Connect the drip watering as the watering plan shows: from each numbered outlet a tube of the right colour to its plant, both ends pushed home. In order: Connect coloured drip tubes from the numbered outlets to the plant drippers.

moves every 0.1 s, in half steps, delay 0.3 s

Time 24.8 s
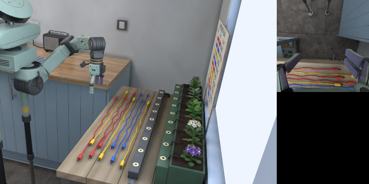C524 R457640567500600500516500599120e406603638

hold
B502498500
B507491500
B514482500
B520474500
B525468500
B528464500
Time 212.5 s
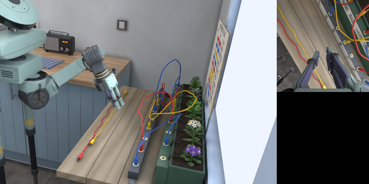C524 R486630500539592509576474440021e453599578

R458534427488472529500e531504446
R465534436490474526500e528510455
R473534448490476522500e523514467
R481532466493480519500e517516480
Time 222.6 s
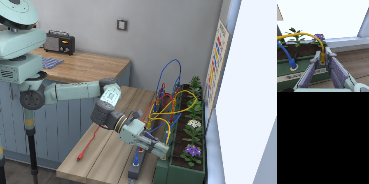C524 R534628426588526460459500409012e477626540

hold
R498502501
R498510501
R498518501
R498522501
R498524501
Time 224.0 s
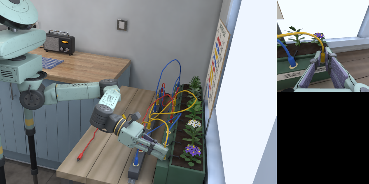C524 R534630427589523460459500409011e478627540

R498502501501500502510
hold
hold
R500498500
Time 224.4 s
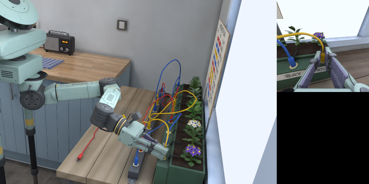C524 R534630426588525460459500409011e477626540

R498496501
R485490507
R471478514
R464450518
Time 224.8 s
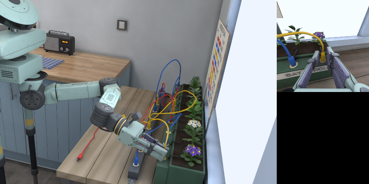C524 R534630427588526460459500409021e477626541

R463424516
R478404509
R493402504499498496500
R498416513492492475500
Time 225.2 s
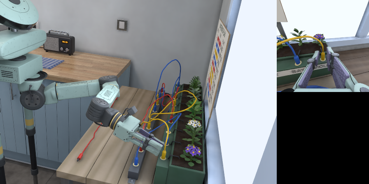C524 R528622430588526460459500409021e476620543

R496432527482488451500
R492460540475492441500
R489484550471500442500
R485494559472514446500
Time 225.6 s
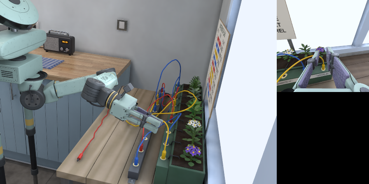C524 R525602432592513463463501407021e474614544

R481496565475526447500e482570602
R477498572480536452500
R473500578490544455500
R473500584502546461500
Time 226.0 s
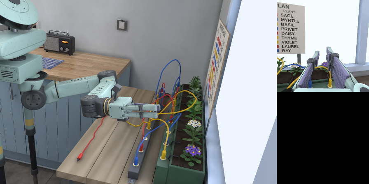C524 R523598444587468461459498409021e473626560

R470502589513544469500
R471504591523538480500e404558613
R473506593533530491500e402550594
R476510594544518507500e399522583
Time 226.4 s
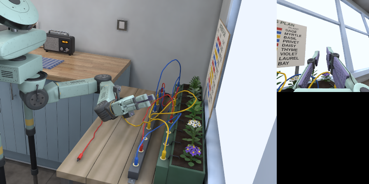C524 R517597461558444441434510426021e459642588

R477516593550510520500
R476522594560506531500
R476532590566500542500e397398552
R478538587573494550500e405362531
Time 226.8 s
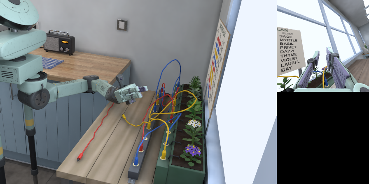C524 R512599481544462419422528444021e437645607

R479544585577490555500
R480550580580490558500
R481550571577492557500e502378455
R481552565577494557500e552424447
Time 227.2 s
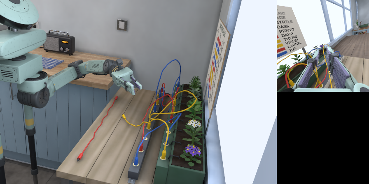C524 R507606500549520415414526457021e417619614

R484552560574498554500e587460443
R487550550568502548500e602484440
R488544542567506544500e605494435
R491540526567504537500e589474423
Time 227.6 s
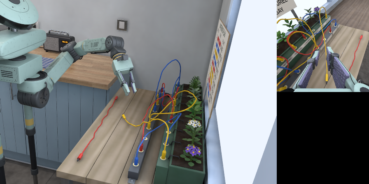C524 R502616515531578446408511463021e424602604

R497534509561502527500
R499526503538502513500
R500520500516502503500
R501514502
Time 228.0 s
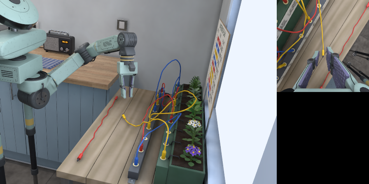C524 R500625523504599488405500468021e441596589

hold
hold
hold
R501510497500498500496
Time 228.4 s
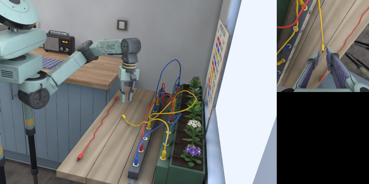C524 R500629523500600500405500469021e443595587

R501520497
R500532500
R500540500
R500546500
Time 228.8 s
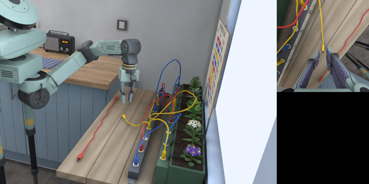C524 R500631523500600500405500468017e443596588

R499550498
R500552500
R500550500
R500546500
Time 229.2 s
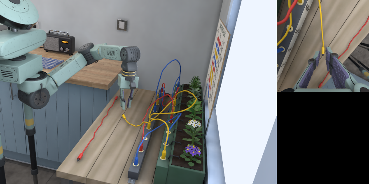C524 R500640523500600500405500468017e444600590

R500542500
R500536500
R500526500
R498512501
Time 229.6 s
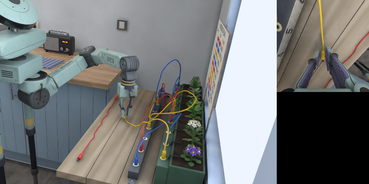C524 R500651523500600500405500468017e444605592

hold
hold
R500506500500500500483
hold
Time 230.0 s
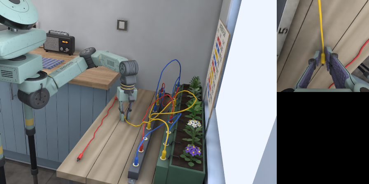C524 R500653523500600500405500468017e444606593

R501506502
hold
hold
hold
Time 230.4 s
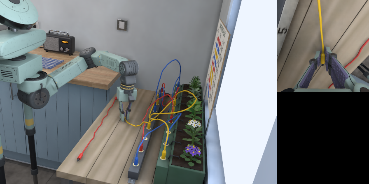C524 R499653523500600500405500468012e444606593

hold
hold
R503492501
R503478501496500501500
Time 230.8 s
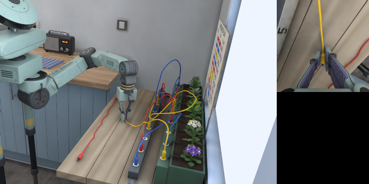C524 R499653523500600500405500468011e444606593

R500462494479498507500
R500450487460494513500
R503444482440488517500
R503440478428484517500
